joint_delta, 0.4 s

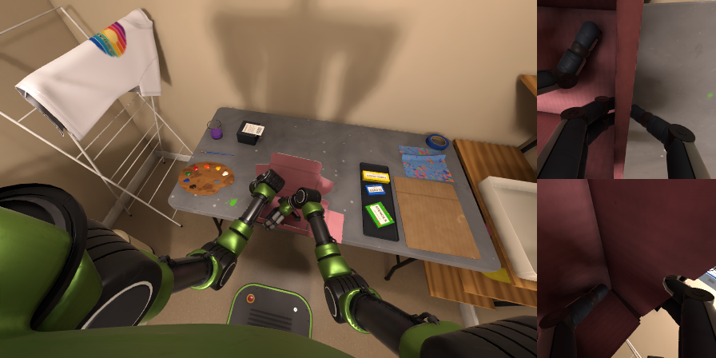R joints -22 10 75 29 -68 -142, 432 89 798, -51 64 -58, -78 -6 62, 52, tips 0 -34 145, 12 35 146, -12 35 146. L joints -17 10 82 -35 -92 -76, 544 132 786, 14 -11 -98, 10 99 -10, 4, tips 0 11 142, 12 -11 143, -12 -10 144. Torso joints 656. Base. Camera 97 13 1650, 54 12 -83, 21 -98 0

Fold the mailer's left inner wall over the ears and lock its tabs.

R498504483494506502535t500465498i500500500m500500500 L519496512531508485496t500477487i500516492m500519490 T499 B500500500
